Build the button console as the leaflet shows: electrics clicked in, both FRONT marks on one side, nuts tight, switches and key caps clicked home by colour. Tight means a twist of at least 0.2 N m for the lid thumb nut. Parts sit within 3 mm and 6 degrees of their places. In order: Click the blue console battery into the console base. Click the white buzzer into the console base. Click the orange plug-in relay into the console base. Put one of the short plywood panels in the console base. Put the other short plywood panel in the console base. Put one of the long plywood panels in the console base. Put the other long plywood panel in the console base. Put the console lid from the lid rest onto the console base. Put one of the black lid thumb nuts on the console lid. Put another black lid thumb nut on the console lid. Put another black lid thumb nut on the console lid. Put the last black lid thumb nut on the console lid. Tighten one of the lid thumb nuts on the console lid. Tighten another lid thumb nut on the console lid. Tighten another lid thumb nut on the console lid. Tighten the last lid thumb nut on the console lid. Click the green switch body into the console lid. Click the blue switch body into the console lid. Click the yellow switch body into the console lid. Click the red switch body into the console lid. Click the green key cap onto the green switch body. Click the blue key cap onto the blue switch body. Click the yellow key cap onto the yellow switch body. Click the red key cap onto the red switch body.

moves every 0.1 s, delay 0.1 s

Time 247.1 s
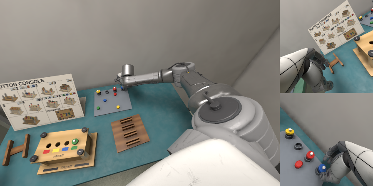C547 R463663420500600500451500587032t515527634i526574635m506574636r489544571e552587358 L340629267500600500539500408044t514480634i525420635m506419635r490457571e364576156 E462547

R501507499t501505500i500495500m500495500
R501503499t501505500i500495500m500495500
Rt501505500i500495500m500495500
Rt500504499i499498500m500498499
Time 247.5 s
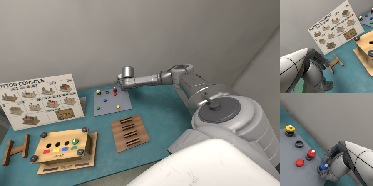C547 R463665420500600500451500587023t515530635i526569636m506569636r489544571e551588357 L340629267500600500539500408044t514480634i525420635m506419635r490457571e364576156 E462547

R501500500t501514496i499495498m500494497r500500498
Rt502524492i498490496m500490495r500500497
Rt503526491i498488496m500488495r500500497
Rt502526491i498488496m500488495r500500497
Rt502525491r500500497
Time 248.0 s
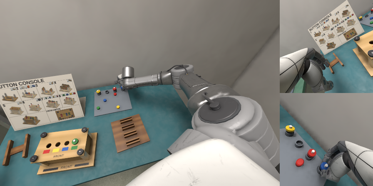C547 R463666420500600500451500587021t516532634i526569635m507569635r489544568e551588357 L340629267500600500539500408044t514480634i525420635m506419635r490457571e364576156 E462547

R500498500t502525491r500500497e496497502
R501490500t502525491r500500497e499492504
R500479499t502525491r500501497
R499467494t502525491r500501497
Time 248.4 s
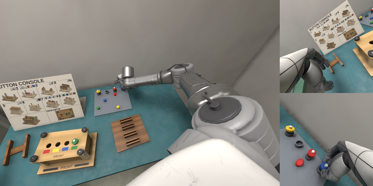C547 R463664420500600500451500587021t516532634i526569635m507569635r489544565e551587358 L340629267500600500539500408044t514480634i525420635m506419635r490457571e364576156 E462547

R496460487500499500500t502525491
R489458473500497500500t502525491r500501498
R482461459500496500500t502525491e503483505
R478469449499495500500t502525491m499487495r500501499
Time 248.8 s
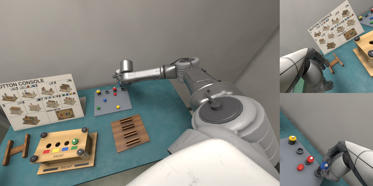C547 R460649415499600501450499586021t516532634i526569635m507569635r489545562e555580360 L340629267500600500539500408044t514480634i525420635m506419635r490457571e364576155 E462547

R475476444499494499500t502525491r500501499
R474482442499494499500t502525491
R473485441499494500500t502525491e483503502
R474487440499494500500t502525491e479503502
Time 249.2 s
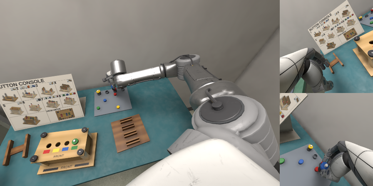C547 R449638390499600501443499582020t516532634i526569635m506569635r489546560e553578361 L340629267500600500539500408044t514480634i525420635m506419635r490457571e364576156 E462547

R474488440499493500500t502525491
R474489440499493499500t502525491
R474489440499493499500t502525491
R473489441500493500500t502525491e464507498
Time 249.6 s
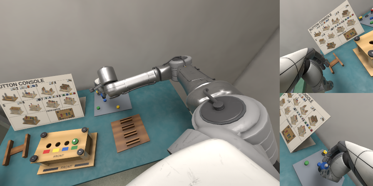C547 R439634369499600500436499577020t516532634i526569635m506569635r489546560e545580361 L340629267500600500539500408044t514480634i525420635m506419635r490457571e364576156 E462547

R474489441500493500500t502525491e461507496
R475489441499493500500t502525491e459506494
R475489441499494500500t502525491e456506492
R475490441500494500500t501525491e453506489
